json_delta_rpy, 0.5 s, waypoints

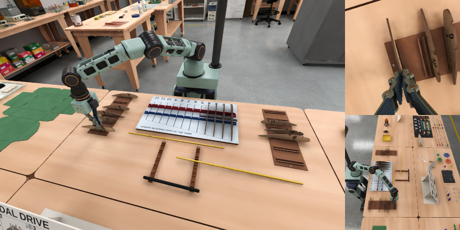R 566 -411 39, 1 0 -100, -100 0 -1, 3. Base. Camera 1010 140 611, -70 -23 -68, -25 97 -7

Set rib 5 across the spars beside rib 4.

{"arm": {"position": {"x": -36.5, "y": 91.1, "z": 45.8}, "rotation": {"roll": 0.0, "pitch": 0.3, "yaw": 16.5}, "grip": 0.00}, "base": {"forward": 0.0, "left": 0.2, "turn_left": 0.0}}
